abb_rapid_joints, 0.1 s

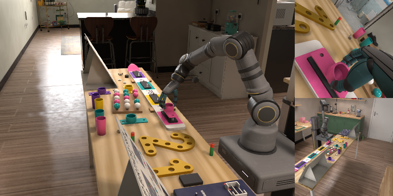R joints 22 22 -47 107 59 69 -109, 336 -294 68, 0 4 -100, 96 27 1, 42, tips 13 11 104, 18 65 105, 3 66 105. Torso joints 429. Base. Camera 761 880 589, -25 -90 -36, -97 26 2
MoveAbsJ [22.1,21.7,-46.6,106.5,58.7,68.6,-109.3], vmax, fine, tool0;
g_MoveTo 42.3;
Set_thumb [12.8,10.7,104.5];
Set_index [17.7,64.9,105.5];
Set_middle [3.1,66.2,105.4];
Set_torso [428.8];
Set_base [0.0,0.0,0.0];

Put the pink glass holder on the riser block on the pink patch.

MoveAbsJ [22.6,22.7,-45.9,107.6,60.0,67.6,-111.1], vmax, fine, tool0;
g_MoveTo 27.8;
Set_thumb [13.1,24.6,102.7];
Set_index [17.2,55.3,104.1];
Set_middle [3.4,60.7,104.4];
Set_base [0.0,0.1,0.0];
